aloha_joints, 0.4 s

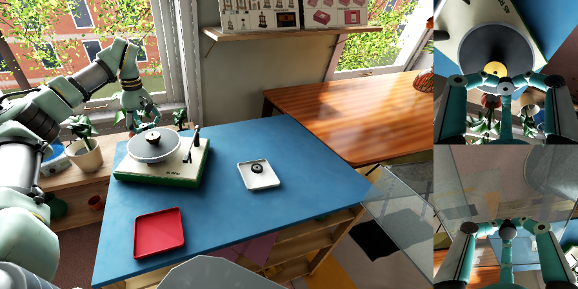R joints 126 60 -94 107 -119 142 86, 399 -333 301, 0 0 -100, 0 100 0, 15, tips 0 -13 144, 14 10 144, -13 10 145. L joints 92 62 -74 76 -145 136 149, 510 492 164, 0 0 -100, -99 -11 0, 24, tips 0 20 132, 17 -10 132, -18 -9 133. Torso joints 250. Base. Head 24 38. Camera 105 34 533, 72 32 -62, 41 -91 0
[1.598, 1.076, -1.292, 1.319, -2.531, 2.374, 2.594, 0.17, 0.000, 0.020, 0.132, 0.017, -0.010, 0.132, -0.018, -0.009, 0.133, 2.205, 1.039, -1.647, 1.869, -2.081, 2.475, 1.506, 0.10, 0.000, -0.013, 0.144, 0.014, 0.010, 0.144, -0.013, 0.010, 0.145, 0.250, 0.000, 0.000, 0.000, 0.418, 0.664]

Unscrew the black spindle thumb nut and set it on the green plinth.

[1.551, 1.362, -1.332, 1.583, -2.371, 2.235, 2.144, 0.06, 0.000, 0.014, 0.128, 0.007, -0.004, 0.125, -0.008, -0.002, 0.126, 2.208, 1.036, -1.649, 1.864, -2.081, 2.478, 1.501, 0.29, 0.003, 0.015, 0.125, -0.032, -0.014, 0.081, 0.033, -0.012, 0.093, 0.250, 0.000, 0.000, 0.000, 0.418, 0.664]
